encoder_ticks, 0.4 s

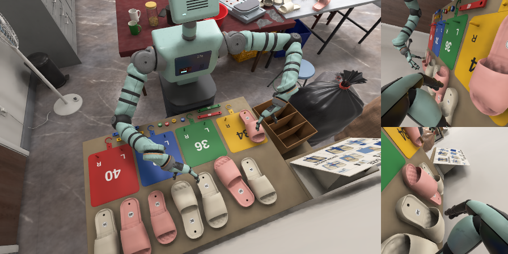R joints 46 45 -19 93 88 -73 -20, 610 -198 929, 39 2 -92, 40 90 19, 81, tips 13 -12 102, 18 89 104, 4 92 104. L joints 38 88 -38 117 115 -41 -61, 481 278 925, 53 0 -85, -2 100 -1, 81, tips 13 17 100, 17 -92 103, 4 -96 102. Torso joints 221. Base. Camera 800 -242 1715, -48 16 -86, 31 95 0
2577,2559,1831,3106,3053,1220,1818,81,13,-12,102,18,89,104,4,92,104,2478,3053,1614,3378,3360,1584,1351,81,13,17,100,17,-92,103,4,-96,102,221,0,0,2048

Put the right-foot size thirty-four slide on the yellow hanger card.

2565,2586,1910,2925,3235,1180,1353,81,12,-12,102,18,92,103,4,92,104,2477,3054,1614,3380,3357,1587,1353,81,13,17,100,18,-95,100,4,-95,102,221,0,0,2048
